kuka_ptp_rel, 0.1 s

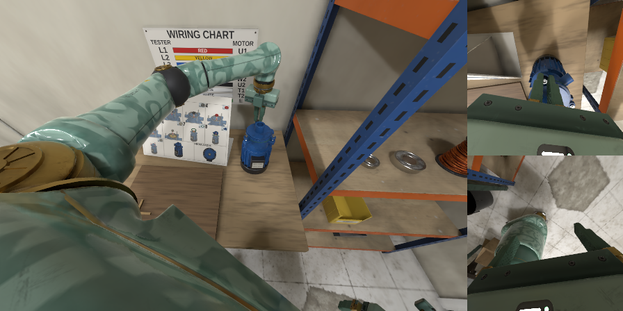R joints -10 43 -19 127 69 -113 81, 258 -288 -13, 0 -1 -100, -12 -99 1, 110. L joints 88 34 -79 65 119 -114 80, 592 267 214, 0 0 -100, 19 -98 0, 9. Torso joints 363. Base. Head 36 50. Camera 120 46 595, 52 38 -77, 59 -81 0

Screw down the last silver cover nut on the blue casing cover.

L: PTP_REL {A1 0.79, A2 0.27, A3 -1.64, A4 0.13, A5 0.49, A6 1.17, A7 10.15}
L: GRIP(24.1)
